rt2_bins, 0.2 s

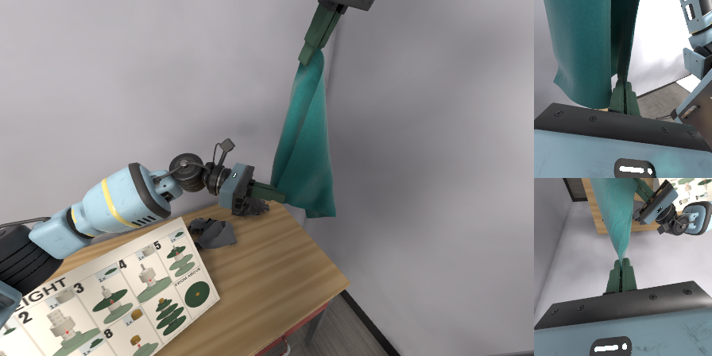R 464 -113 1453, 41 27 -87, -56 83 0, 2. L 414 -68 1195, -25 -95 -18, -97 25 0, 2. Base. Head -6 34. Camera 112 -9 1453, 82 -8 -57, -10 -100 0

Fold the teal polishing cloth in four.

0 128 128 128 128 128 128 255 128 128 128 128 128 128 255 128 128 128 128 128
